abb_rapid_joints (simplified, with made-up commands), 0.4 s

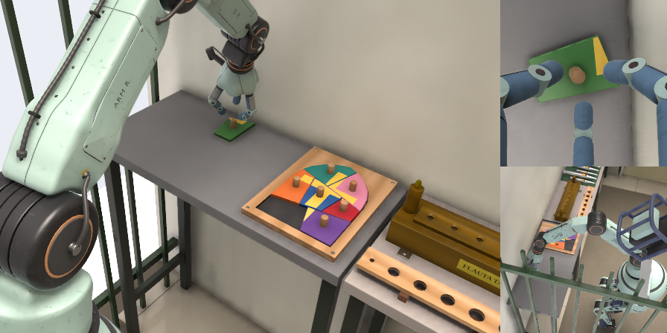R joints -11 33 85 17 36 33, 594 174 66, 25 26 -93, 81 -59 5, 38, tips 0 -28 147, 24 13 147, -23 13 146. Torso joints 193. Base. Camera -252 -459 678, 67 45 -60, 59 -80 6
MoveAbsJ [-11.2,33.0,84.6,17.5,36.1,33.5], v10, fine, tool0;
g_MoveTo 38.4;
Set_thumb [0.0,-27.6,146.8];
Set_index [23.7,13.4,146.6];
Set_middle [-23.2,13.2,146.5];
Set_torso [193.0];
Set_base [0.0,0.0,0.0];

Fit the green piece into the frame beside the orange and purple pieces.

MoveAbsJ [-11.0,34.1,85.0,18.3,34.6,32.3], v40, fine, tool0;
g_MoveTo 28.0;
Set_thumb [0.0,-21.6,146.8];
Set_index [19.7,11.4,146.6];
Set_middle [-19.2,11.3,146.5];
